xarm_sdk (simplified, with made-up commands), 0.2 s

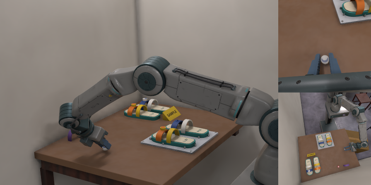R 721 -56 28, -5 -70 -71, -100 7 0, 21. Base. Camera -275 1163 665, 54 -79 -27, -83 -55 -5
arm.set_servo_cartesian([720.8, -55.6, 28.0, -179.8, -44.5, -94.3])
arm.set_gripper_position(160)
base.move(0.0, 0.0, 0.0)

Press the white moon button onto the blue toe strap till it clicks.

arm.set_servo_cartesian([715.1, -70.5, 57.7, -179.9, -44.5, -87.7])
arm.set_gripper_position(0)
